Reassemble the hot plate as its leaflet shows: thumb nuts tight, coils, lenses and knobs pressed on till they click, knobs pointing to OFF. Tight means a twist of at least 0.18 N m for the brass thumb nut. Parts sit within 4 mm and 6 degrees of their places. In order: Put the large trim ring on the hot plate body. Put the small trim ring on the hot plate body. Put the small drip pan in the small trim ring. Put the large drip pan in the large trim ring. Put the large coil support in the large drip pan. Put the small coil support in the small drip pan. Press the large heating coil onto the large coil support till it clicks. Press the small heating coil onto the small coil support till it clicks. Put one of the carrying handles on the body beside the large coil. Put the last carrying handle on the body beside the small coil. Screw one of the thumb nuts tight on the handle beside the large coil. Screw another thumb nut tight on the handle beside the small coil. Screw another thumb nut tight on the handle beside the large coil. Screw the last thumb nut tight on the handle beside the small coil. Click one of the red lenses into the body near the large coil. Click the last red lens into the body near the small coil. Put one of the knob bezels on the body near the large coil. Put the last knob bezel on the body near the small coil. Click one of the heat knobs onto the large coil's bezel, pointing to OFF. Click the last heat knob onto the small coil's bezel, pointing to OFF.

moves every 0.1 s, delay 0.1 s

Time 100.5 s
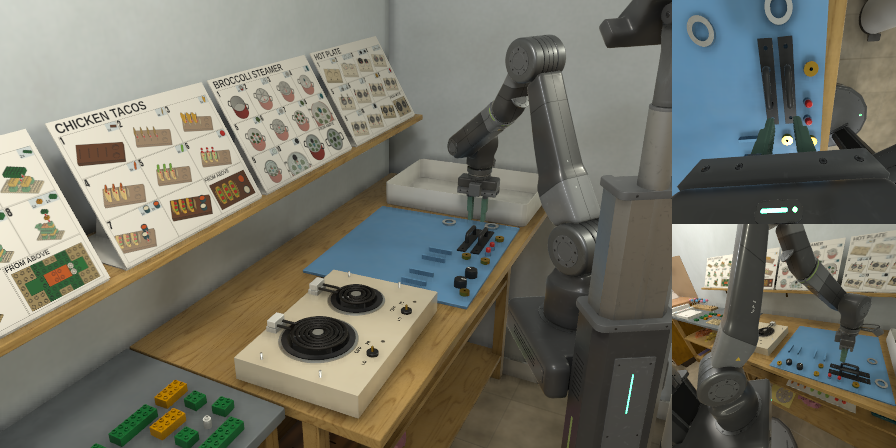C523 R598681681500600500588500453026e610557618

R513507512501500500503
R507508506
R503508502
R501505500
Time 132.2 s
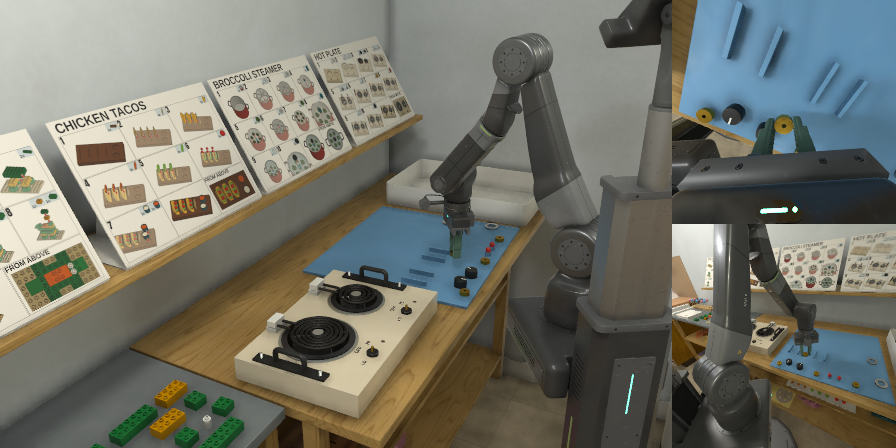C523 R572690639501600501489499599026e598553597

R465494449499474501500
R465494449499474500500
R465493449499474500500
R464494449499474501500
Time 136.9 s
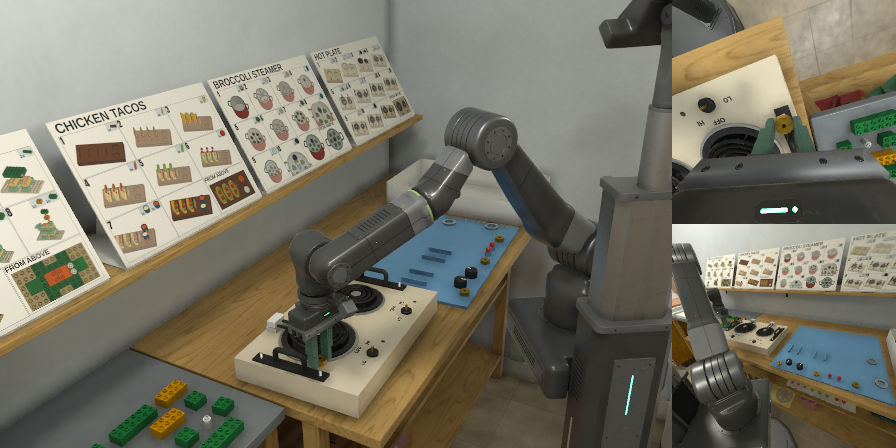C523 R484681509500600500432500427026e563577532

R500505503
R500507503
R500507502
R501506501
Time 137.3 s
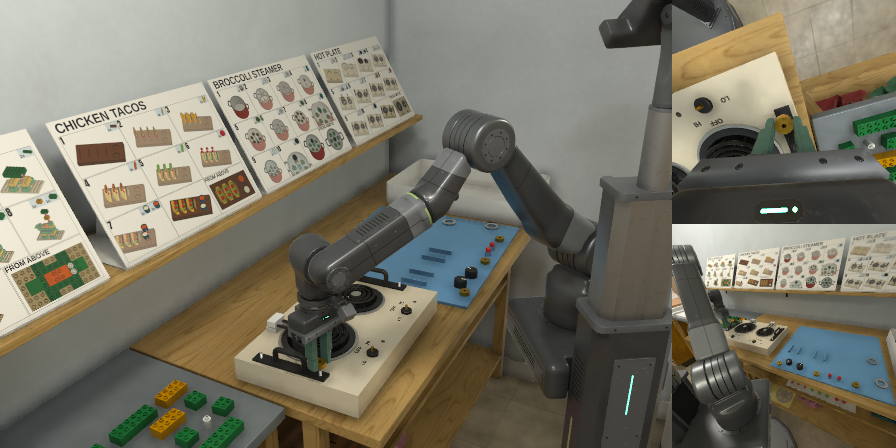C523 R484684510500600500432500427026e562578532

R501504501
hold
hold
hold
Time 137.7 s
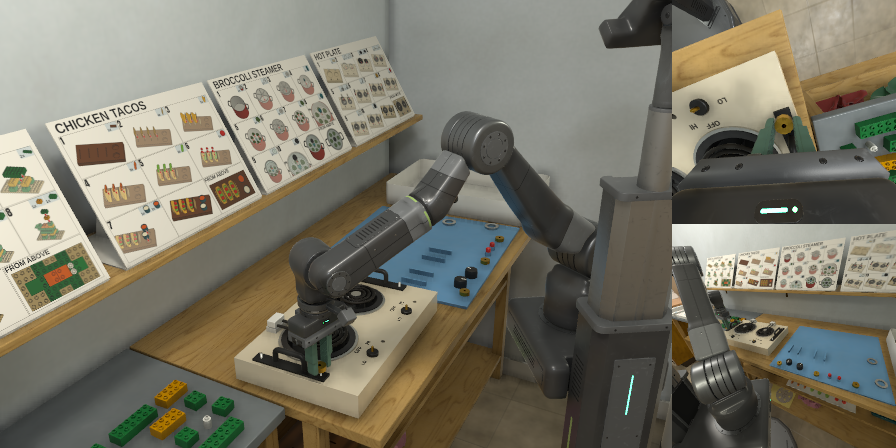C523 R484685510500600500432500427026e561579532

R501503501
R501506501500502500500
R501504501500515500500
R501500502500531500500
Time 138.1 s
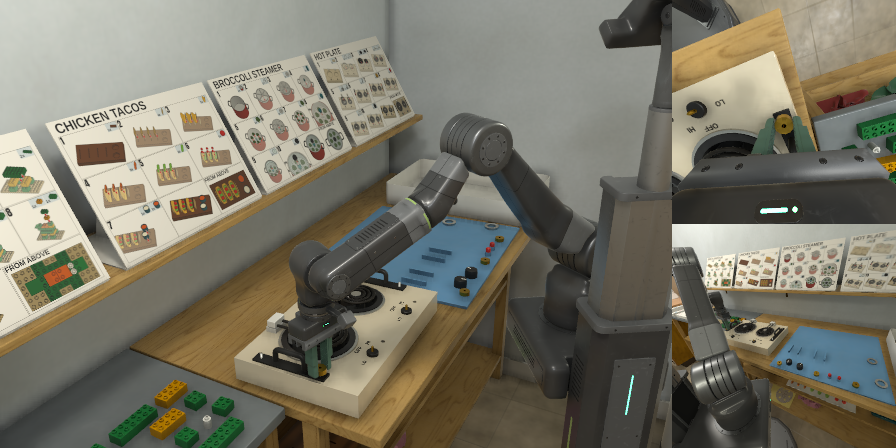C523 R484687510500600500426500433025e560580532

R501500502500544500500
R501500502501552500500
R501500502501555500500
R501500502500556500500
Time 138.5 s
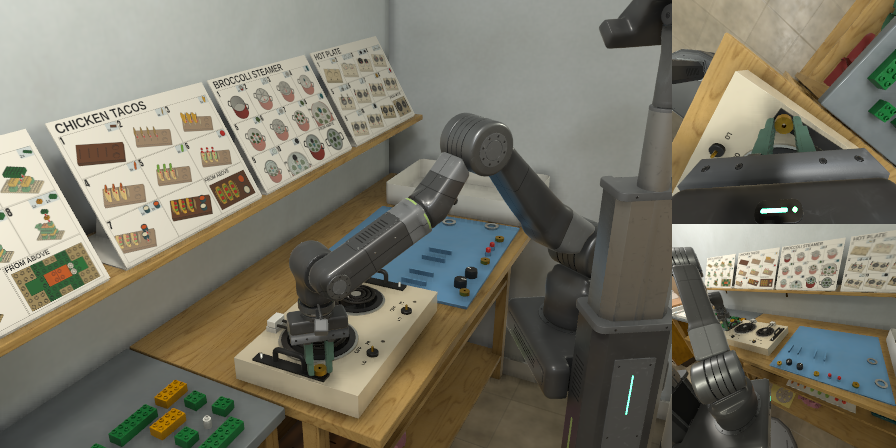C523 R484687510500600500400500499025e560580532

R501500502500556500500
R501500502500556500500
R501500502500556500500
R501500502500556500500
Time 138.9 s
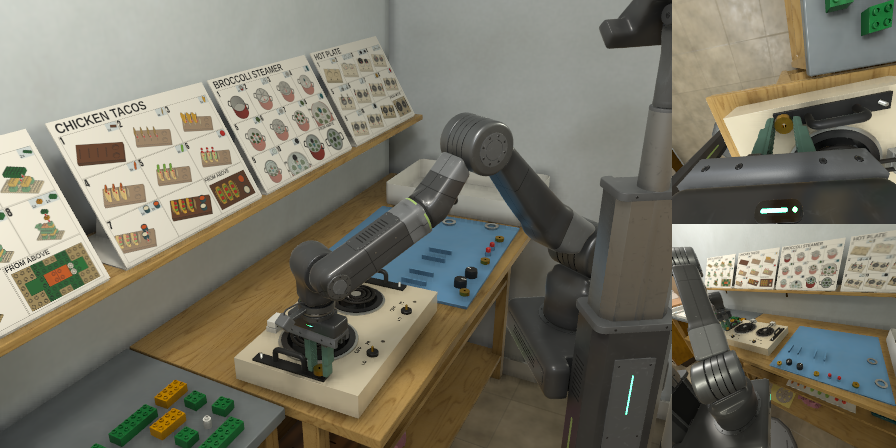C523 R484687510500600500432500573025e561580532

R501500502500556500500
R501500502500556500500
R501500502500556500500
R501500502500556500500
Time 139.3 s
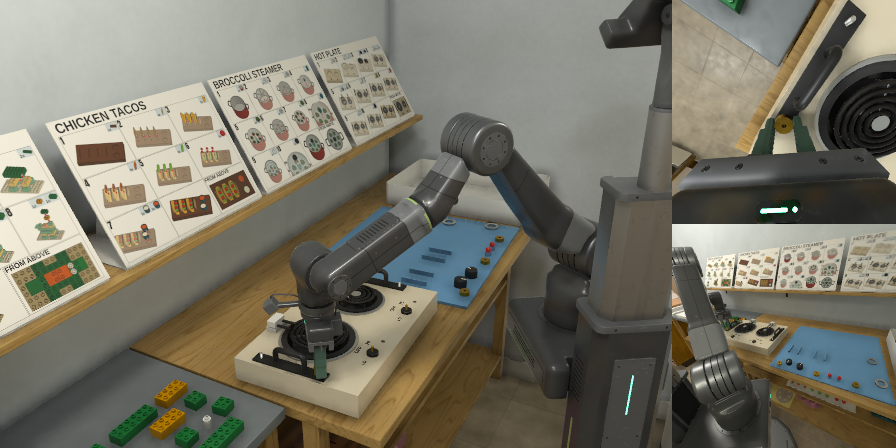C523 R484687510500600500508500600025e561579532

R501500502500556500500
R501500502500556500500
R501500502500556500500
R501500502500556500500
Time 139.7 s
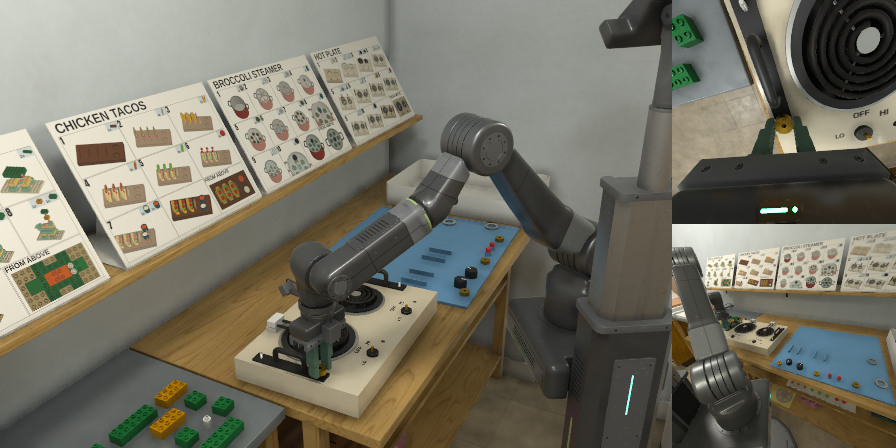C523 R484687509500600500572500569025e561580532

R501500502500556500500
R501500502500556500500
R501500502500556500500
R501500502500555500500
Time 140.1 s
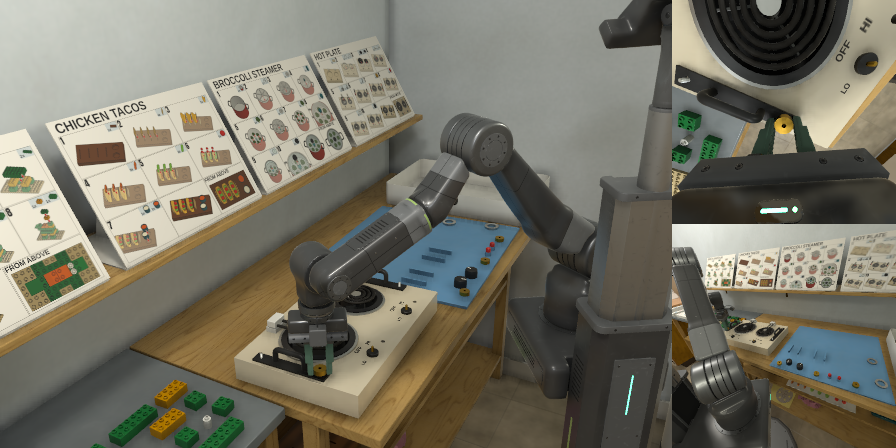C523 R484687509500600500600500493025e561580532

R501500502500549500500
R501500502500540500510
R501500502500528500508
R501500502500518500500
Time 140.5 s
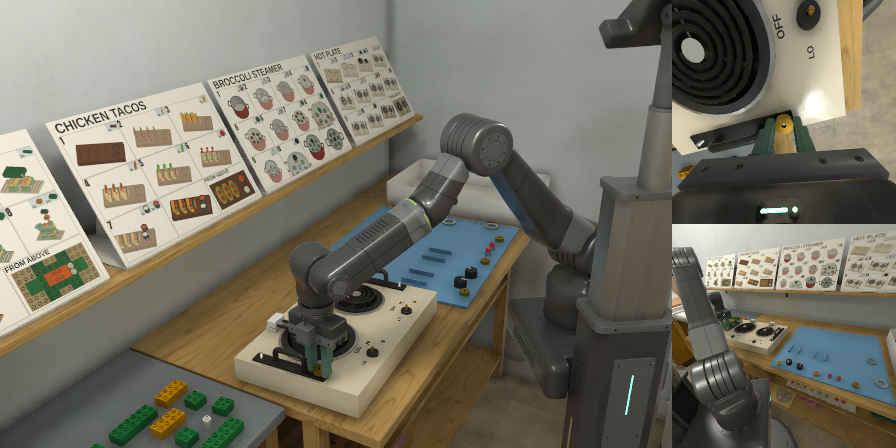C523 R484687509500600500574500433025e560580532

R501500502500509500500
R501499501
hold
hold
hold
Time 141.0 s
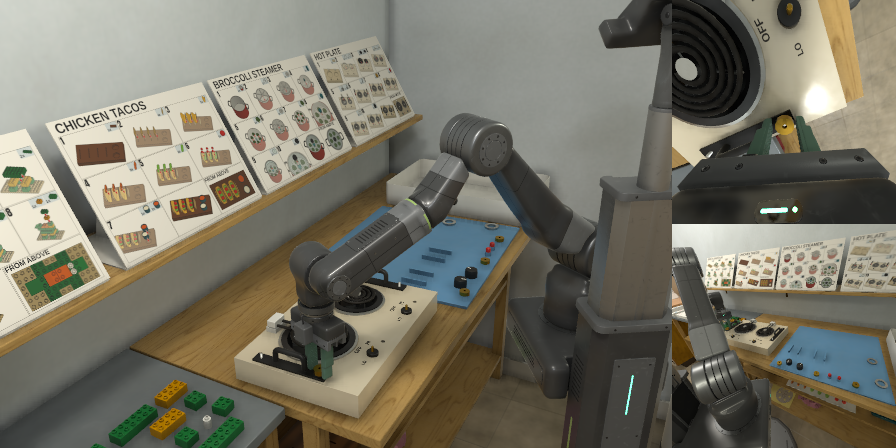C523 R484687510500600500566500425033e560580532

hold
R501500501500477500500
R501500501500454500500
R501500501500445500500
R501499501500445500500
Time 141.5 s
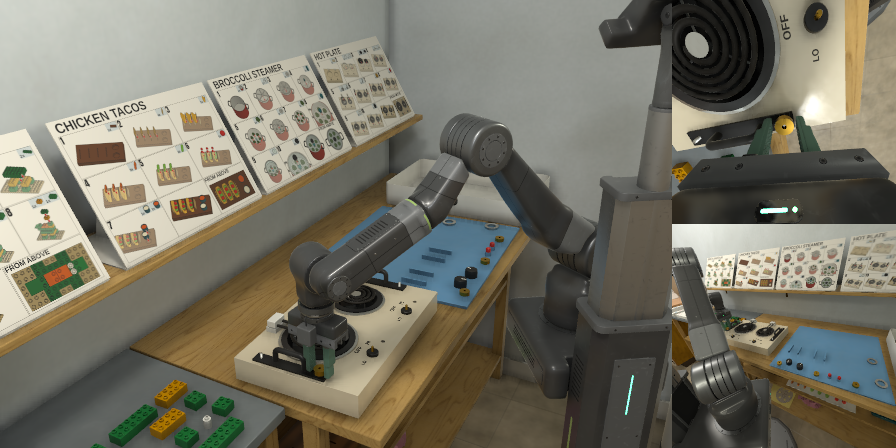C523 R484687510500600500587500451033e560580532

R501499501500444500500
R501499501500444500500
R501499501500444500500
R501499501500444500500
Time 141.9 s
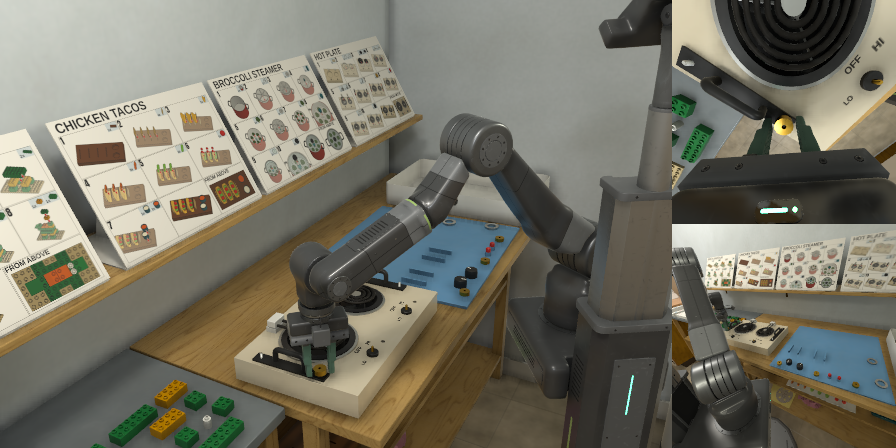C523 R484687510500600500595500531033e560580532

R501499501500444500500
R501499501500445500500
R501499501500445500500
R501500501500444500500
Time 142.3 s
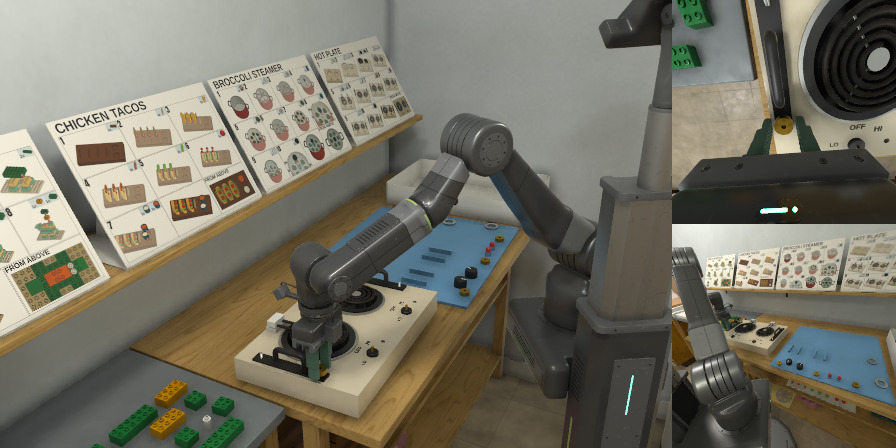C523 R484687510500600500541500591033e561580532

R501500501500444500500
R501499501500444500500
R501499501500444500500
R501499501500444500500
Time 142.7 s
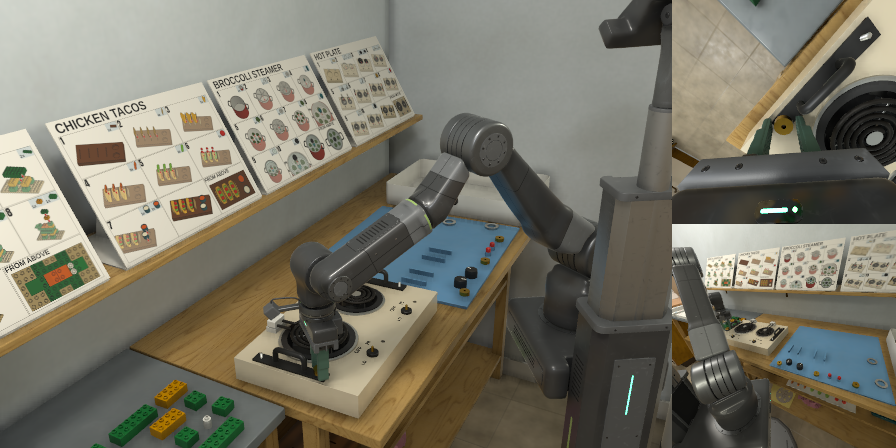C523 R484687510500600500460500592033e561580532

R501499501500445500500
R501499501500445500500
R501499501500444500500
R501499501500444500500
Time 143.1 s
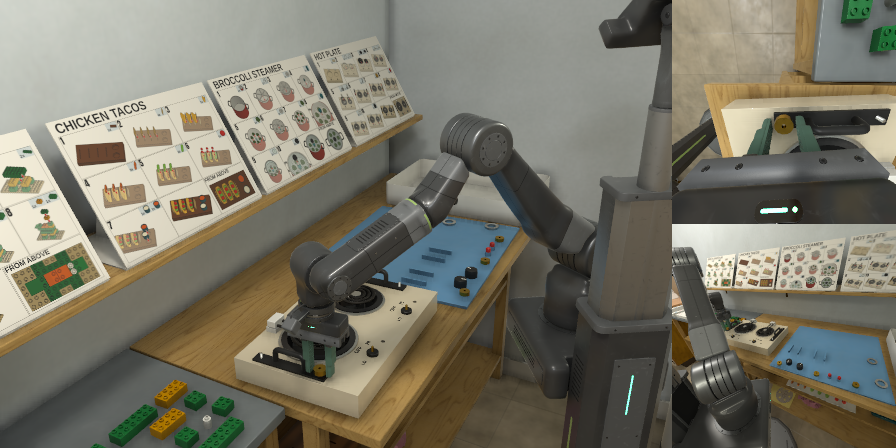C523 R484687510500600500403500523033e560580532

R500499501500444500500
R500500501500444500500
R501500501500444500500
R501499501500444501500
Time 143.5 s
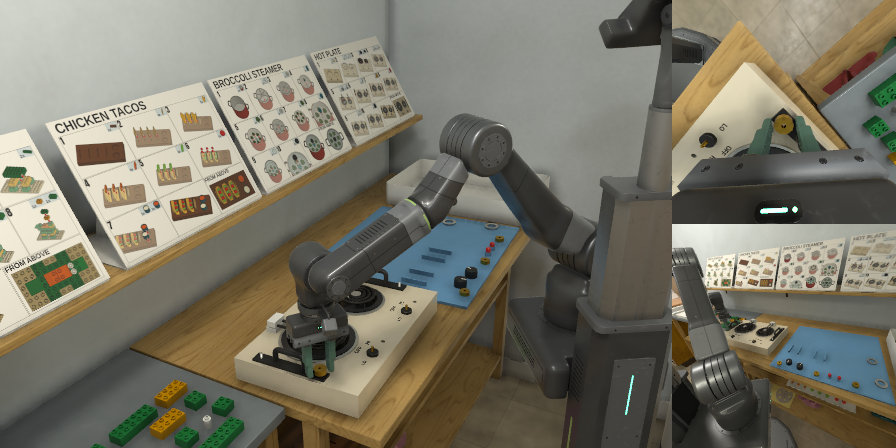C523 R484687510500600500412500452033e560580532

R501498501500445501500
R501499501500448500467
R501499501500462500500
R501499501500478500500
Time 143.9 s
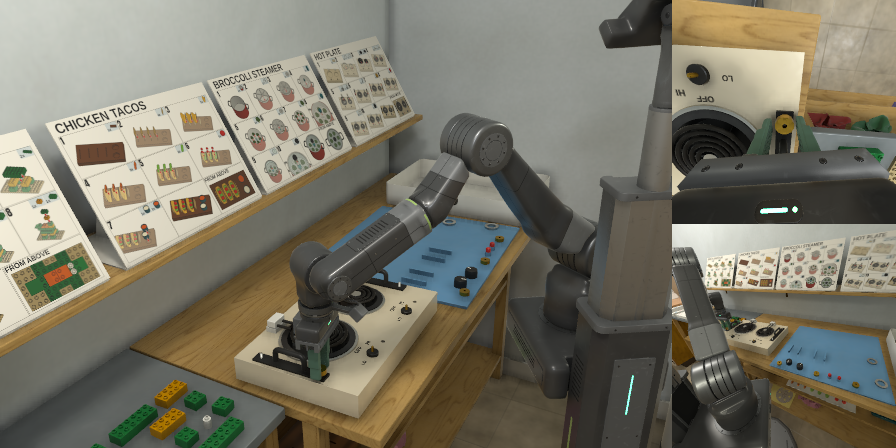C523 R484687510500600500481500402033e560580532

R501499501500491500500
hold
hold
R501499502500523500500
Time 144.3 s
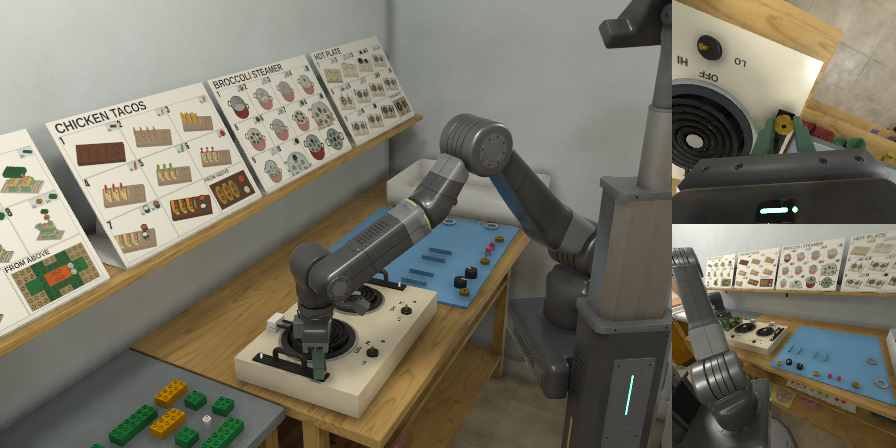C523 R484687510500600500494500400026e560580532

R501499502500546500500
R501499501500555500500
R501499501500555500500
R501499501500555500500
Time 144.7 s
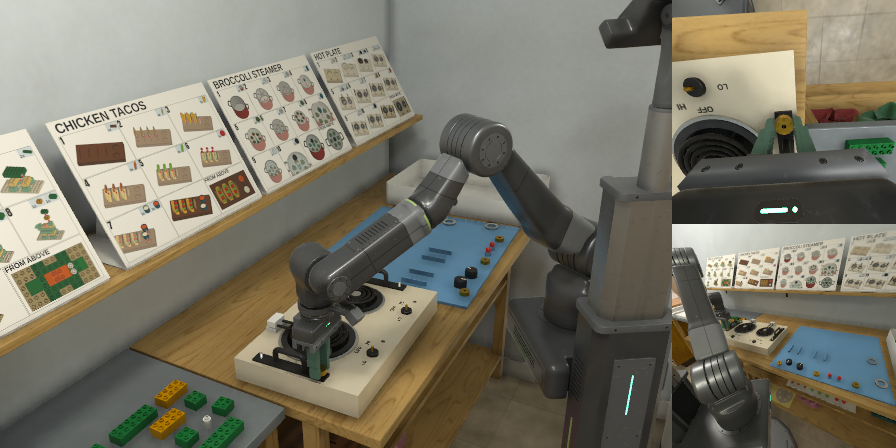C523 R484687510500600500436500424026e560580532

R501499501500556500500
R501499501500556500500
R501499501500556500500
R501499501500556500500
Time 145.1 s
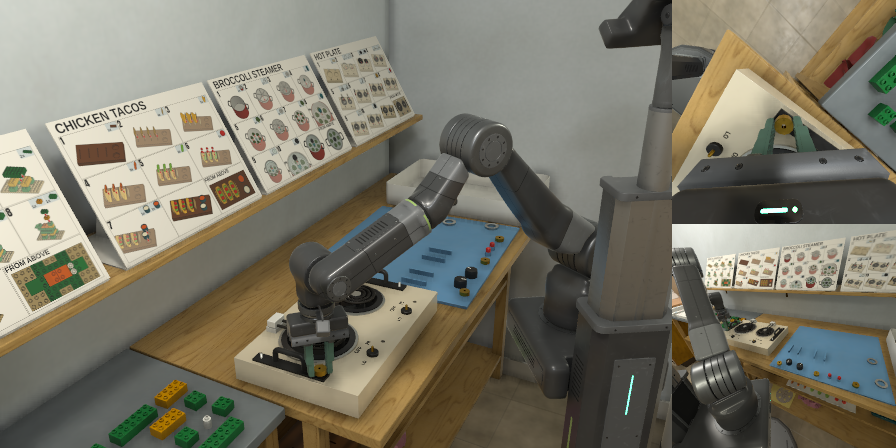C523 R484688510500600500401500485026e560580532

R501499501500556500500
R501499501500556500500
R500499501500556500500
R500499501500556500500
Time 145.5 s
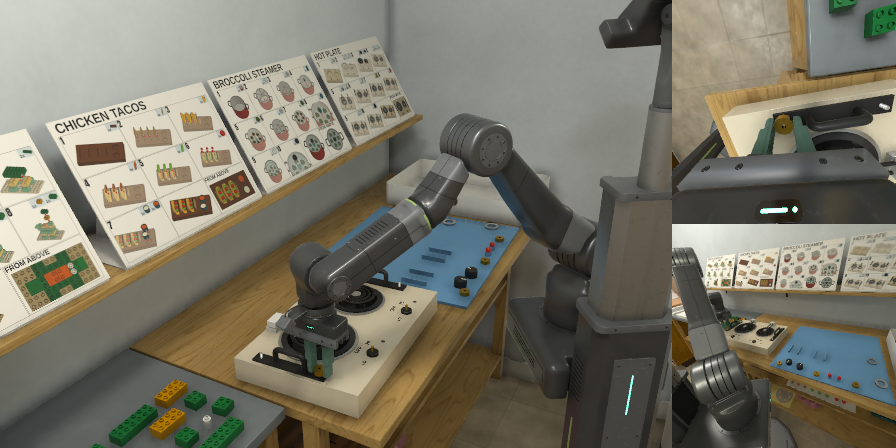C523 R484688510500600500423500563026e560580532

R500499501500556500500
R500499501500556500500
R500499501500556500500
R500498502500555501500
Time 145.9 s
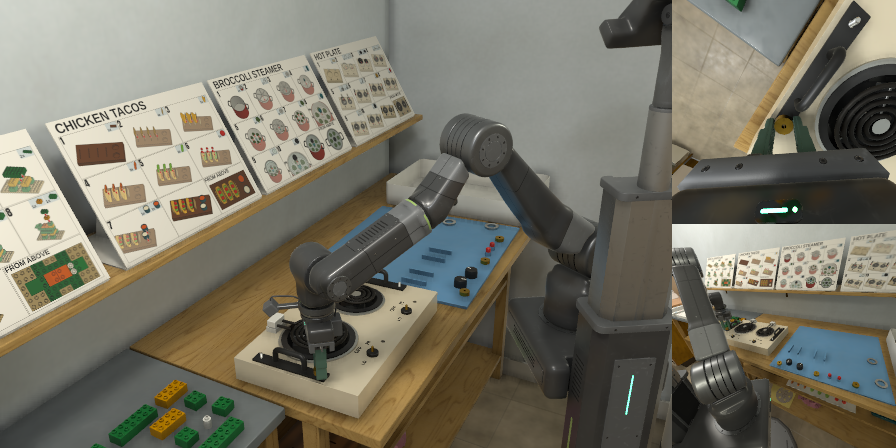C523 R484688510500600500506500600026e560580532

R500498502500555501500
R500498502500556500500
R500498502500556500500
R500498502500556500500
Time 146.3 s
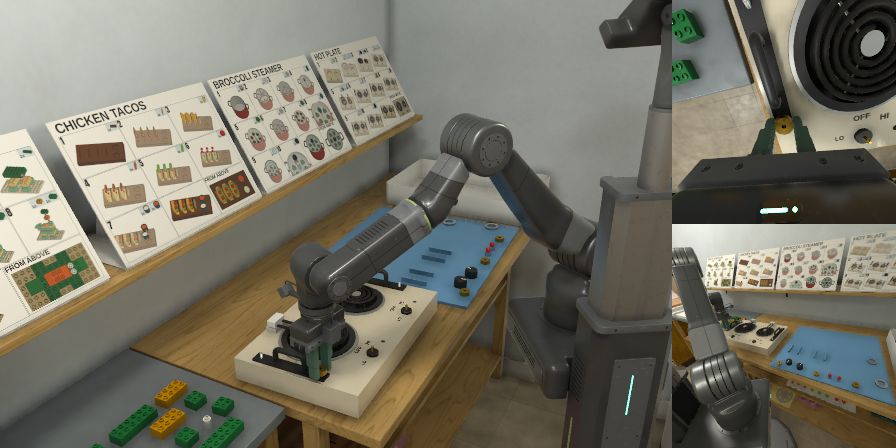C523 R484688509500600500577500564026e560580532

R500498502500556500500
R501498502500556500500
R501498502500556500500
R501498502500556500500
